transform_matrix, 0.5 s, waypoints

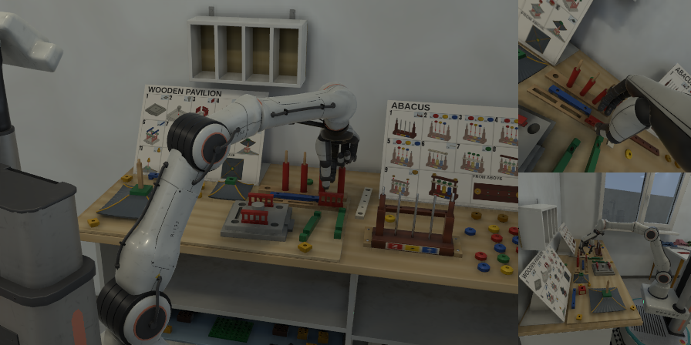R 740 -108 103, -1 0 -100, 95 32 -1, 27, tips 21 42 176, 34 91 178, 9 91 178, -14 57 93, -31 55 85. Base. Camera -636 -694 751, 79 46 -39, 51 -86 1
matrix: -0.320 0.947 -0.010 0.740 0.947 0.320 -0.003 -0.108 0.000 -0.011 -1.000 0.103; gripper: 0.027; thumb: 0.021 0.042 0.176; index: 0.034 0.091 0.178; middle: 0.009 0.091 0.178; ring: -0.014 0.057 0.093; little: -0.031 0.055 0.085
base: 0.000 0.000 0.000

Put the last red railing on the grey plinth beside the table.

matrix: -0.315 0.949 0.001 0.743 0.949 0.315 -0.001 -0.108 -0.001 0.000 -1.000 0.069; thumb: 0.021 0.044 0.176; index: 0.034 0.090 0.178; middle: 0.009 0.090 0.178; ring: -0.014 0.058 0.094; little: -0.030 0.056 0.084
